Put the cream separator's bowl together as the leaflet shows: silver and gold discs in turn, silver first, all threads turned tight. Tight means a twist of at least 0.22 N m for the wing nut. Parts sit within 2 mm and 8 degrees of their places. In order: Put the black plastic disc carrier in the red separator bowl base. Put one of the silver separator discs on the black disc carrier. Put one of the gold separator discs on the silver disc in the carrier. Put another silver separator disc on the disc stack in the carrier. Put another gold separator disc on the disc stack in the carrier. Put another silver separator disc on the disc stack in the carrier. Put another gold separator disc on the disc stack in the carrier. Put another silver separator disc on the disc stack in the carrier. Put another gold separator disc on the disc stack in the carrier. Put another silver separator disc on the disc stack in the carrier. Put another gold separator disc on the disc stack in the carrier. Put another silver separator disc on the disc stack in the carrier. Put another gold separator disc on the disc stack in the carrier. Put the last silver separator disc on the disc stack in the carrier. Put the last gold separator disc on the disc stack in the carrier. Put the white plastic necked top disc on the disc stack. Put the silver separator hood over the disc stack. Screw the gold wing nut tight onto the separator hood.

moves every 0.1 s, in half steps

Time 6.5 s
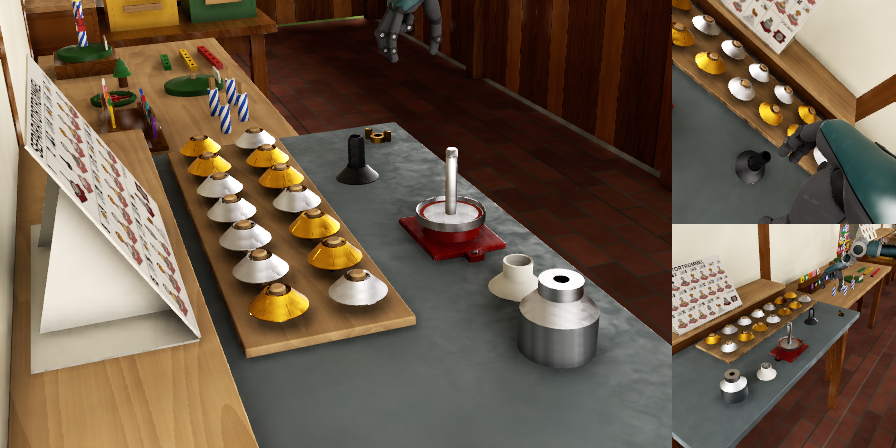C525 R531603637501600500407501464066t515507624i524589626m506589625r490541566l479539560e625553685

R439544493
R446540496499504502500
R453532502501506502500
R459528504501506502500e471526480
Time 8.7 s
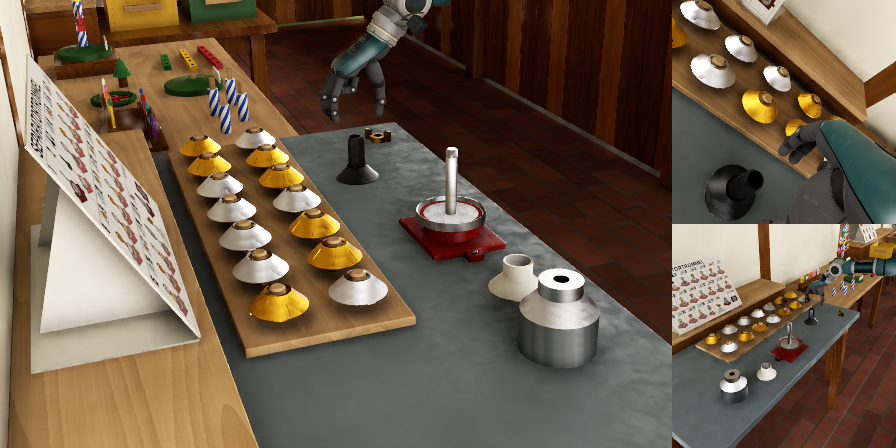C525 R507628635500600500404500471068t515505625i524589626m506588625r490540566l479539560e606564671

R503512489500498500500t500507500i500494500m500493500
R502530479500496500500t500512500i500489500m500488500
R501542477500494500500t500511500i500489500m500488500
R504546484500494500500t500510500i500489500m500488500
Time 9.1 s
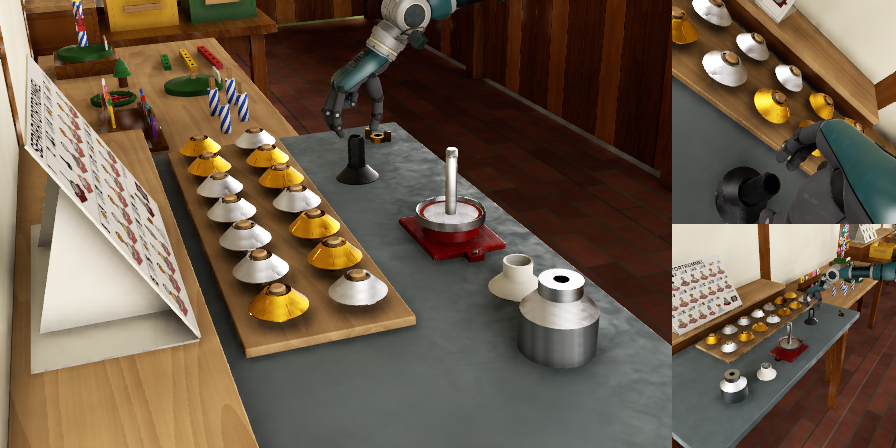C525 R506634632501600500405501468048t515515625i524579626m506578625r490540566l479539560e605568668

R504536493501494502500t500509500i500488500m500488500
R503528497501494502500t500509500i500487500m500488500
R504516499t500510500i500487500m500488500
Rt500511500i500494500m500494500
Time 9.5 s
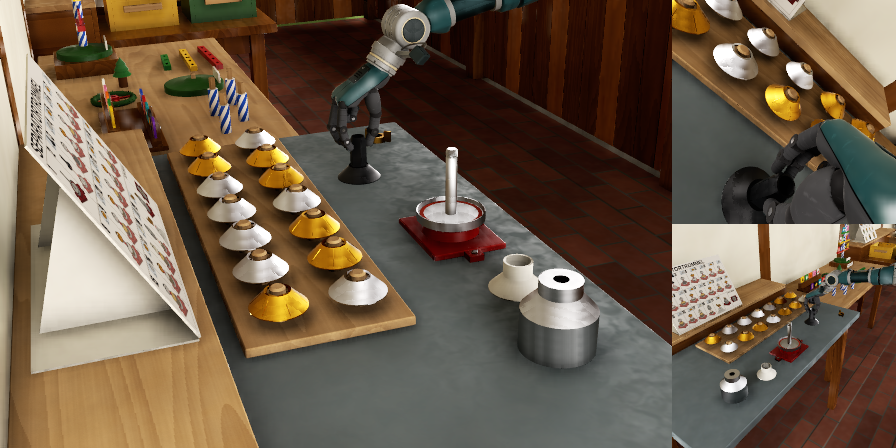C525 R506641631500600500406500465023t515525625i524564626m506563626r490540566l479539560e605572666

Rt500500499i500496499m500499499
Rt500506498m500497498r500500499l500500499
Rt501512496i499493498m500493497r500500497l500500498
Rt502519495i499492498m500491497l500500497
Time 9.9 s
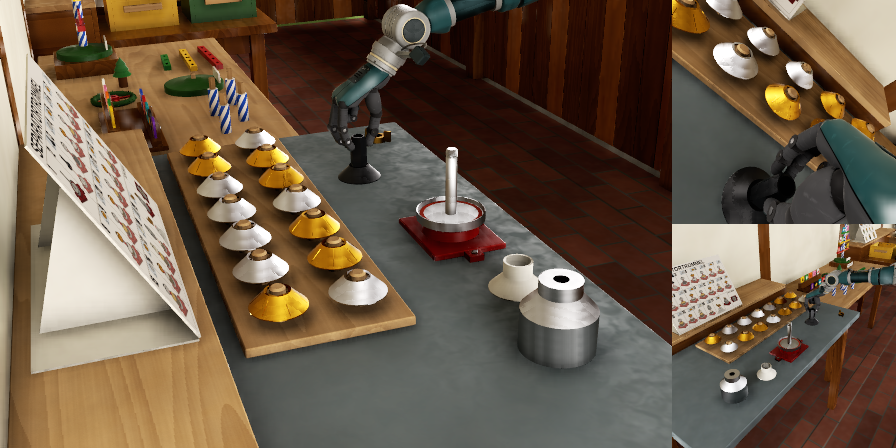C525 R506641631500600500406500465022t515526624i524562625m506563625r490540564l479539558e605572666

Rr500500497
R504496499t501518495i498492497m500491496r500500497l501500497
R502486499500498500500m500490496r500500497
R503472497500496500500r500500497l501501498
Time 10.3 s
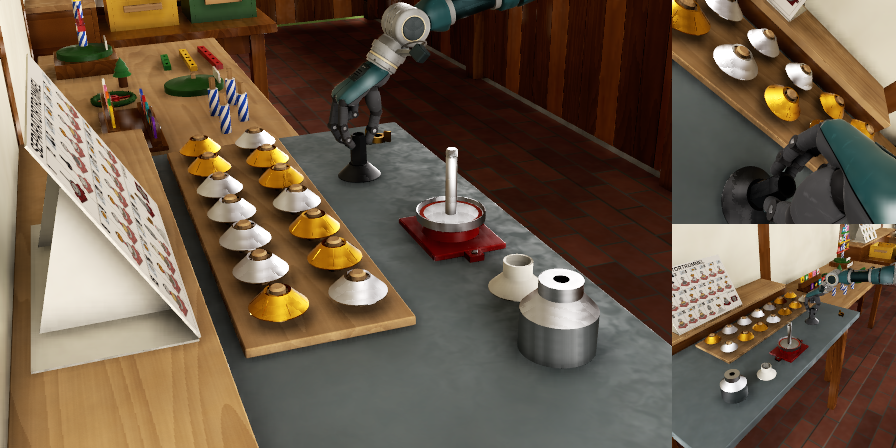C525 R506639631500600500407500464020t516527624i524562625m506563625r490540561l479539555e605571666

R507448489500494500500r500500497l500500498
R514428477500490500500
R524424457500486500500i499492498r500501497l500500498
R535434437500482500500
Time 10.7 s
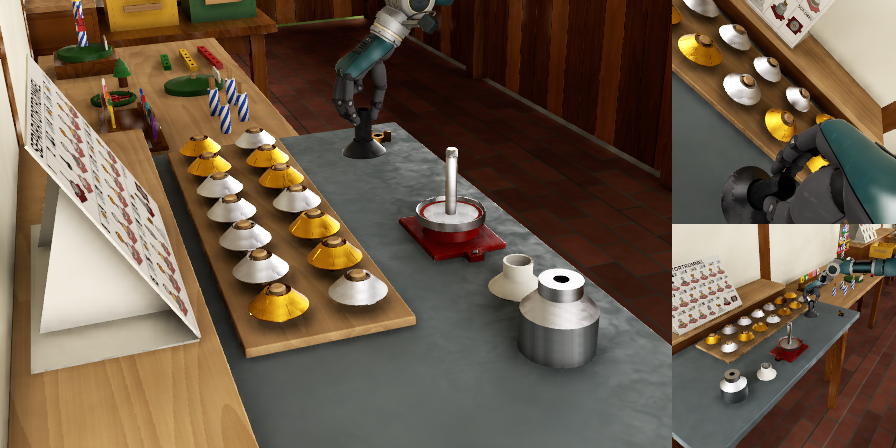C525 R510625624500600500410500456020t516527624i524562625m507563625r490540558l479539553e605565670

R541444423500482500500
R544450418500484500500t500517495r499501499l500501499
R546452417498486499500
R546452419498486499500
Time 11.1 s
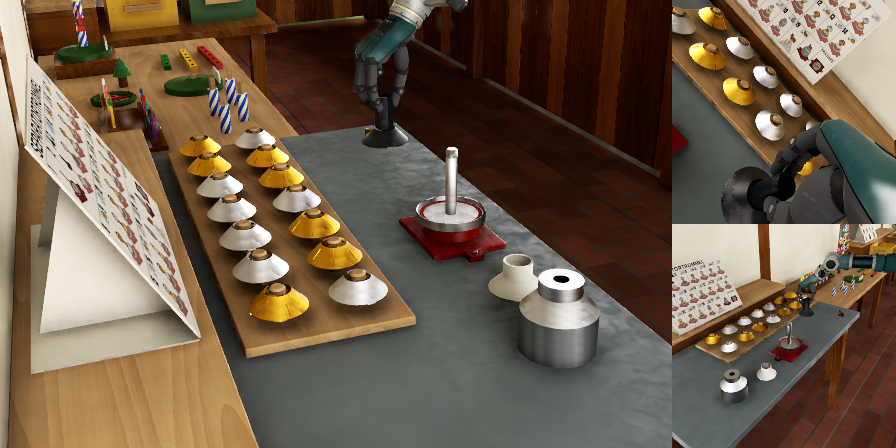C525 R519614607500600500416500446020t516527624i524562625m507563625r490541557l478540552e605562672

R544452419500484500500r500502499l500501499
R546454417500484500500
R545456415499484498500
R547458414499484498500
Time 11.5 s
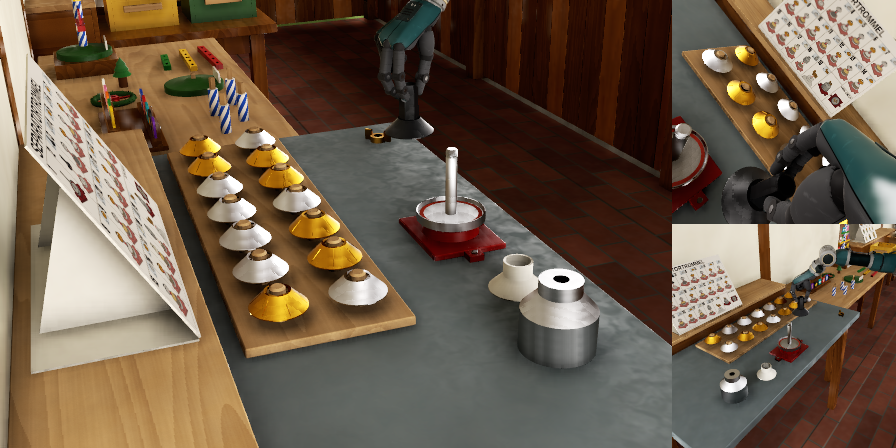C525 R528606592500600500422500437020t516527624i524562625m507563625r490543556l478541551e602564669

R547468414500484500500
R548480412500486500500
R548490412499488498500
R546496417499488498500
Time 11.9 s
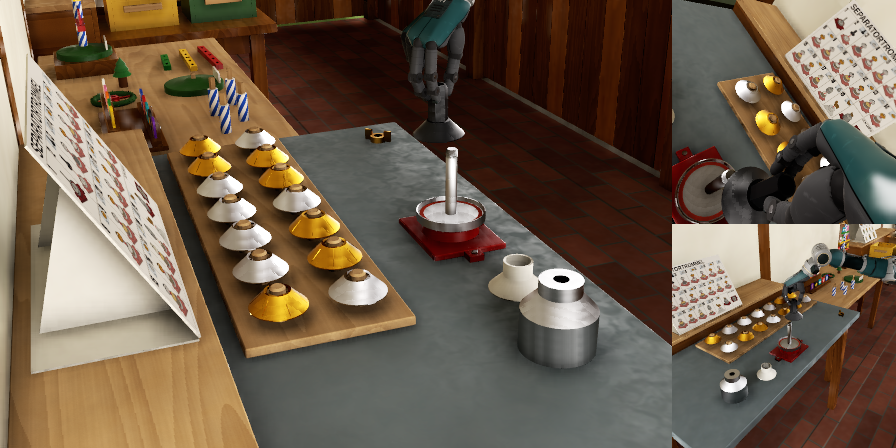C525 R538601573500600500429500429020t516527624i524562625m507563625r490543556l478541551e596570660

R535500437498490501500
R524500461498494501500
R513500481500496500500
hold
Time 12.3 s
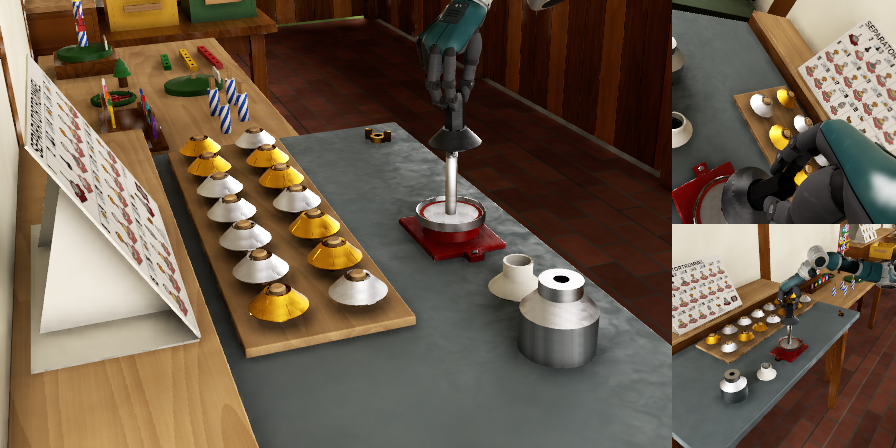C525 R543601564500600500433500425020t516527624i524562625m507563625r490543556l478541551e594574654

hold
hold
R504502499500496500500
R504506499501492502500
R502514501501484502500
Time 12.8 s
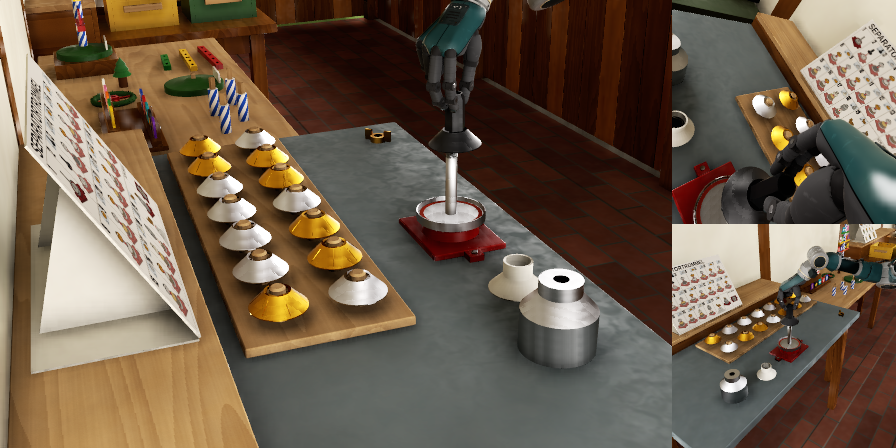C525 R543602564499600500436499423020t516527624i524562625m507563625r490543556l478541551e594574654

R501520502499478502500
R501522502499482502500
R502522501501488502500
R504520499
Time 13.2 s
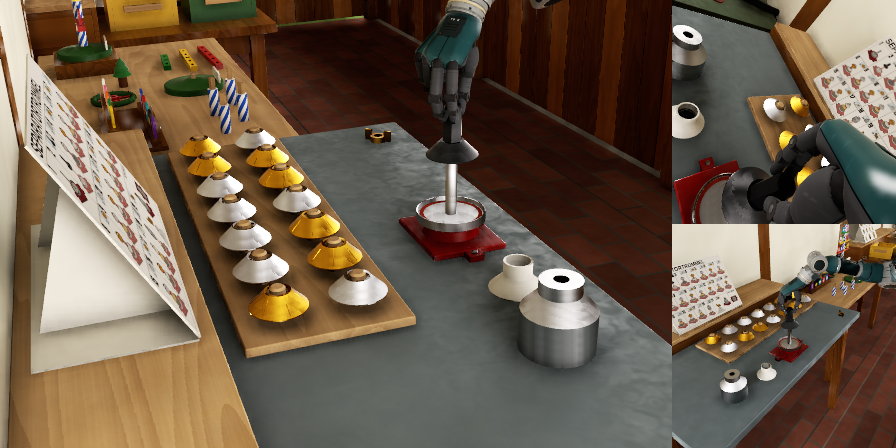C525 R542606564498600499445498416020t516527624i524562625m507563625r490543556l478541551e595574656

R504520499
R504524499
R502532499
R502546499
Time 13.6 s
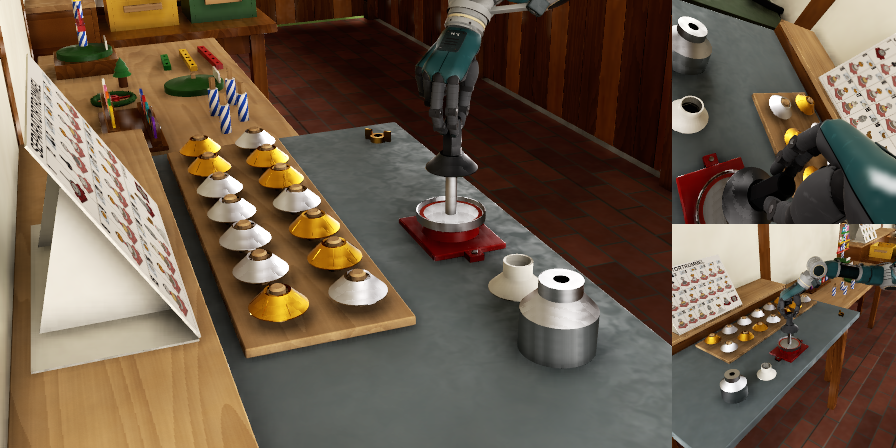C525 R542612564498600500447499416020t516527624i524562625m507563625r490543556l478541551e597575656

R504556499
R504562499
R504560499
R504548501
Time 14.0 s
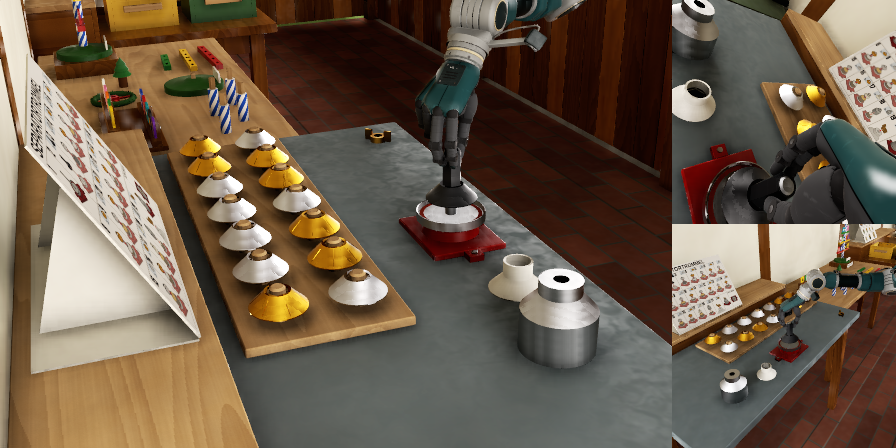C525 R542625564498600500446499416020t516527624i524562625m507563625r490543556l478541551e600579655

R504532499
R504516499
hold
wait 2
Rt500509498i499496499m499495498
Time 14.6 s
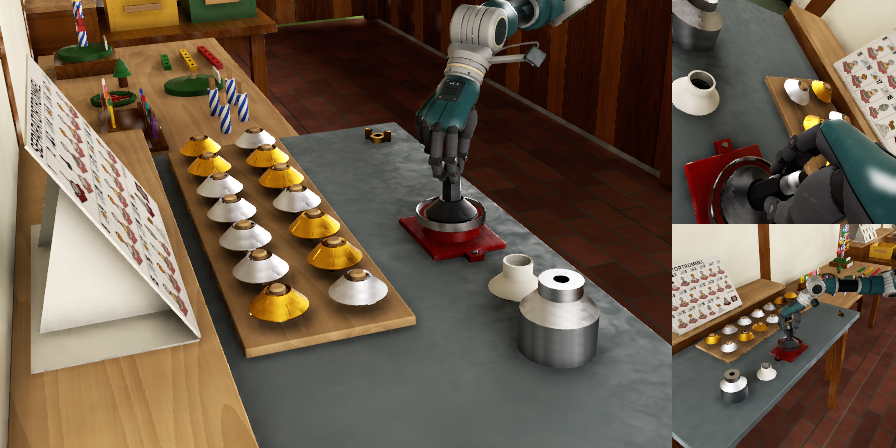C525 R542630564498600499446498416020t515527624i524562625m507563625r490543556l478541551e601581654

Rt500499500i500499500m500499500
Ri500501500m500501500
Rt500499500i500502500m501502500
Rt500499500i500503500m500502500
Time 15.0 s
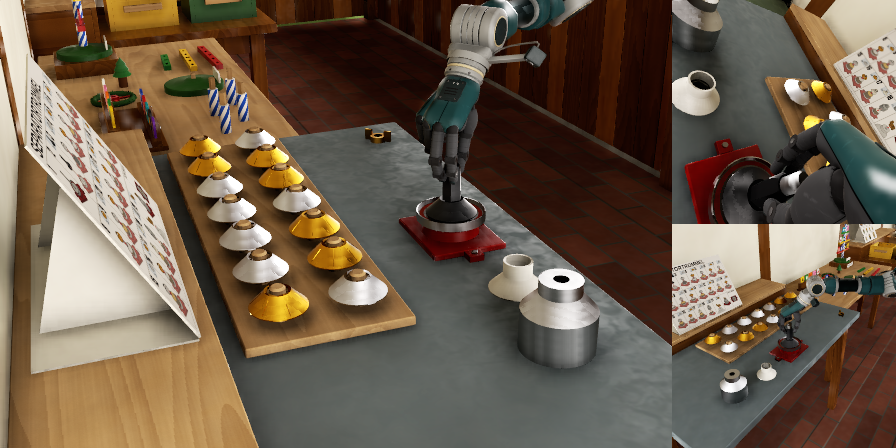C525 R543630564498600499446498416025t515525624i524564626m507565626r490543556l478541551e601581654

Rt500498500i500503500m500503500
Rt500492500i500510500m500509500r500498504l500500502
Rt500487500i500515500m500514500l500499503
Rt500483500i500518500m500517500r500498507l501498506
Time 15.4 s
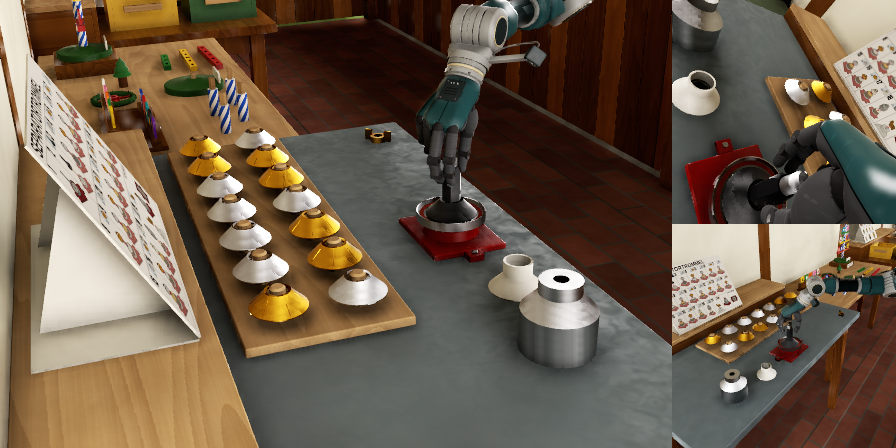C525 R543630564498600499446498416045t515516624i524576626m507576626r490541559l478541553e601581654

Rt500482500i499518499m500518499l500499504
Rt500482500i499518499m500518499l500500502
Rt500482499i500518500m500518500r500500502l500500502
Rt500486498i500515499m500516500r500500502
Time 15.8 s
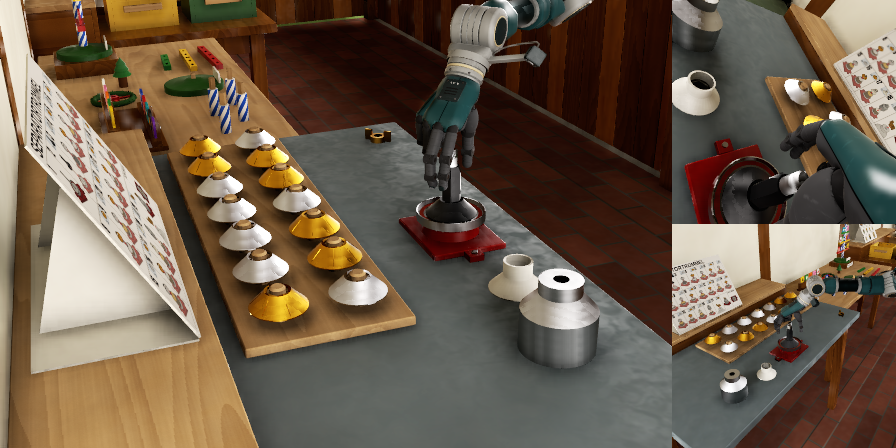C525 R543630564498600499446498416091t515493624i524600626m507599626r490541564l478540557e601581654

Rr500500502
Ri500503499r500500502l501500502
hold
hold
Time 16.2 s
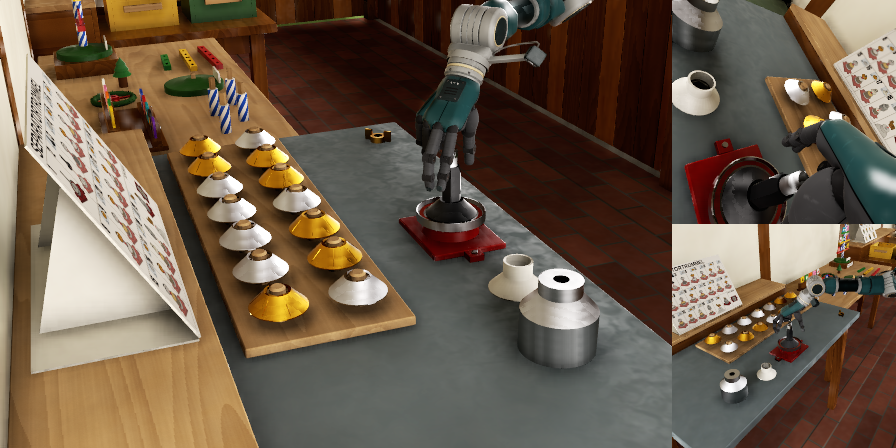C525 R543630564498600499446498416096t515488623i524604625m507606625r490541566l479539559e601581654

hold
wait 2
R502490499
R502476499
R502452499
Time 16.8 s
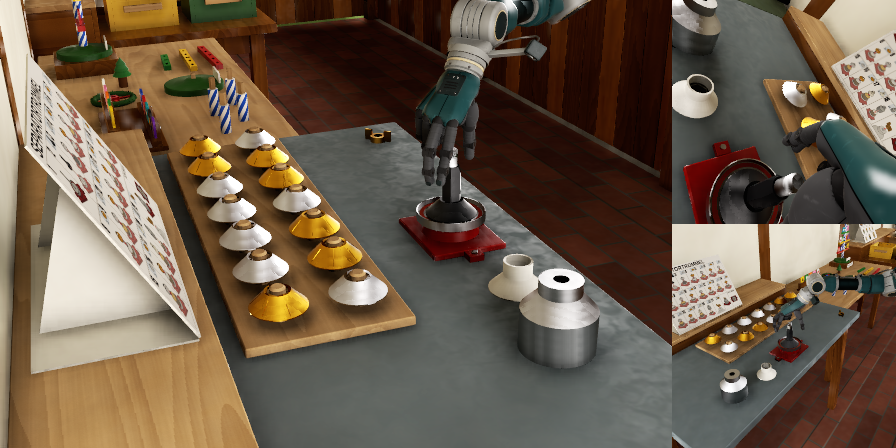C525 R543626564498600499446498416096t515488623i524605625m507606625r490541566l479539559e601580654

R501428498
R503426497
R504444499
R502466499
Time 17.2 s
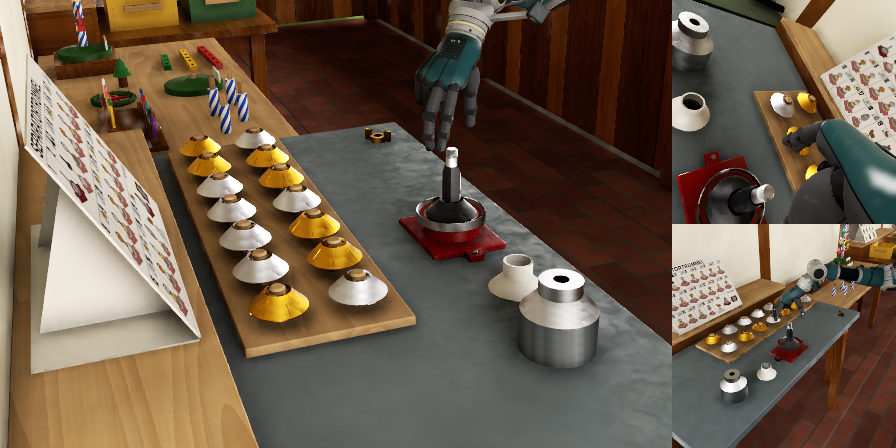C525 R543613564498600499446498416096t515488623i524605625m507606625r490541566l479539559e597576656

hold
hold
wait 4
R503500497
hold
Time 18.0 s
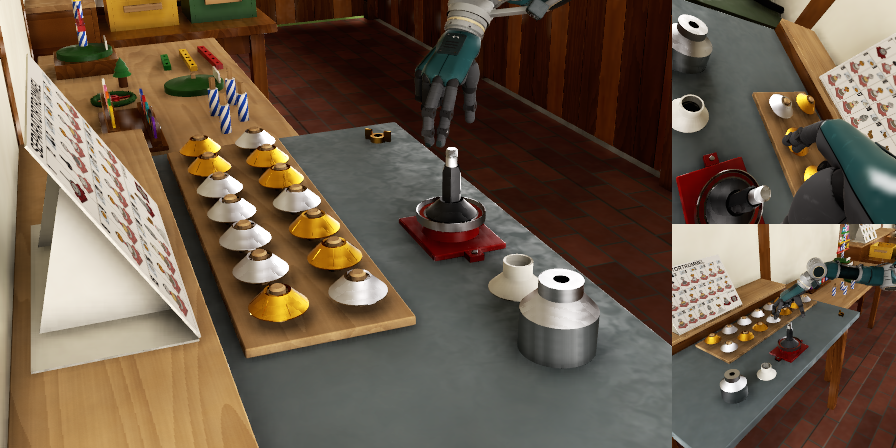C525 R542612564498600500446498416096t515488623i524605625m507606625r490541566l479539559e597575656

hold
hold
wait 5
B502500505
B508500517
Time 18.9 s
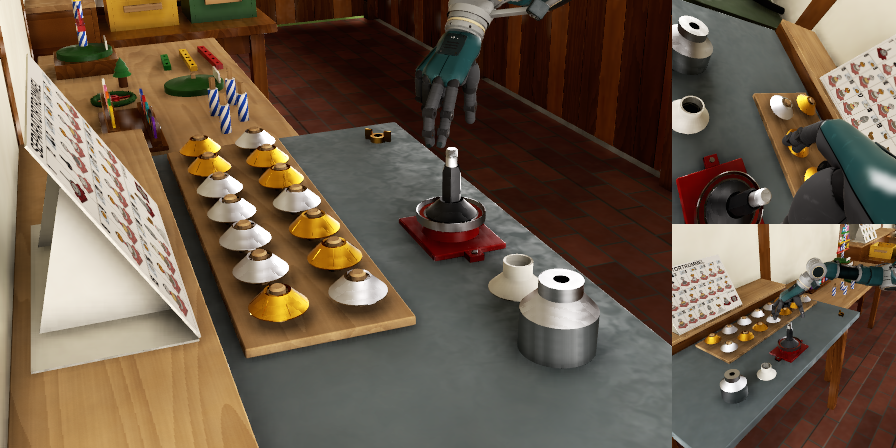C525 R542612563498600499447498415096t515488623i524605625m507606625r490541566l479539559e596575655

B517501534
B524502550
B529503562
B532503567
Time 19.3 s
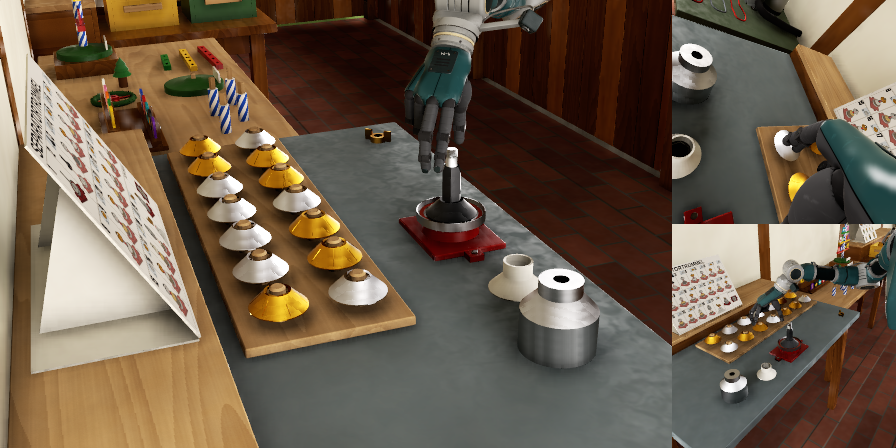C525 R537612536498600499461498408096t515488623i524605625m507606625r490541566l479539559e578575638

B533503567
B530503563
B526503555
B519502542
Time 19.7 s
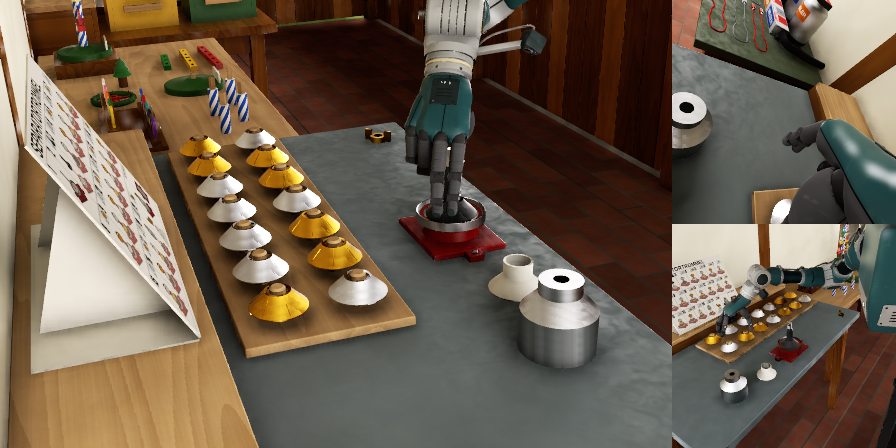C525 R535613506498600499477499403096t515488623i524605625m507606625r490541566l479539559e557575611

B512501526
B504500510
hold
hold
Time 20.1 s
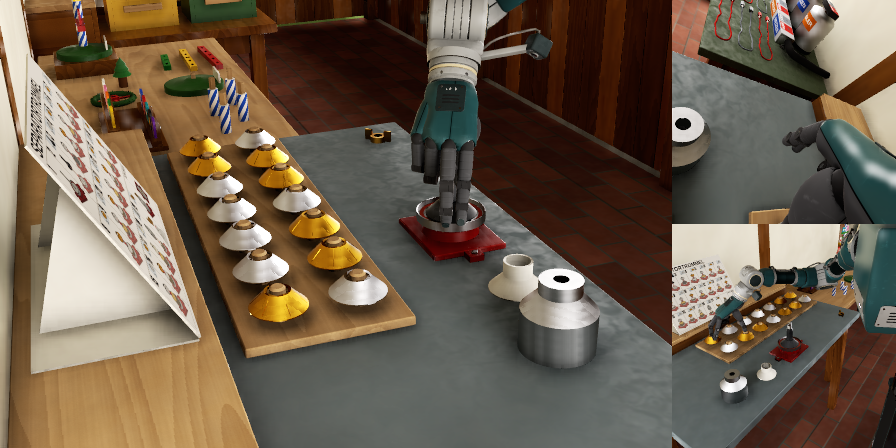C525 R536612499498600499482498402096t515488623i524605625m507606625r490541566l479539559e553575604

hold
hold
hold
hold
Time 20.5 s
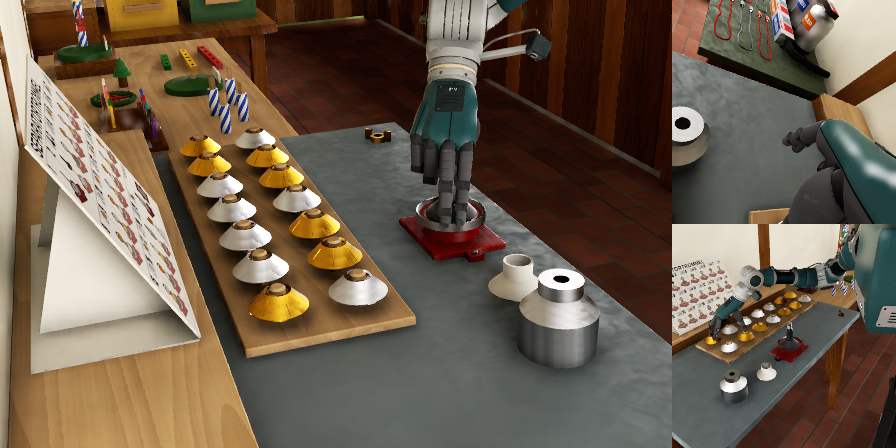C525 R536612499498600499482499402096t515488623i524605625m507606625r490541566l479539559e553575604

hold
hold
hold
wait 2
R493502504500502500500
